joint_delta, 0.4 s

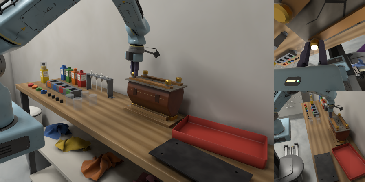R joints 41 46 50 94 -59 70 -156, 593 -95 185, 0 0 -100, -37 -93 0, 24. Torso joints 540. Base. Camera -27 -654 350, 72 63 -28, 67 -74 5

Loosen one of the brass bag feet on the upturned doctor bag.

R481479459510542473623515 T502 B500500500
